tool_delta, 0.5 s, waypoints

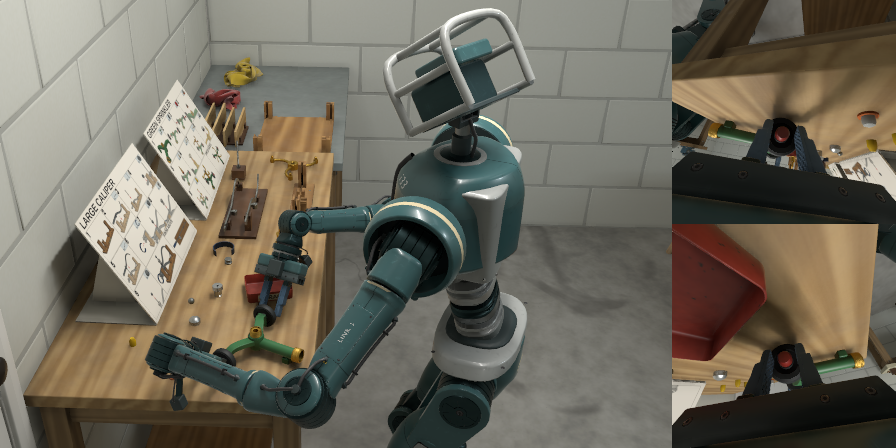R -145 1082 1454, -26 78 -57, 91 0 -42, 31. L -242 1080 1249, 31 71 63, -90 0 44, 31. Base. Camera 1111, 0 51 86, 100 -1 0

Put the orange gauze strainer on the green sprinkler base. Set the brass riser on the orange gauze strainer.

R500500486500500500507 L498500487500500500507 B500500500
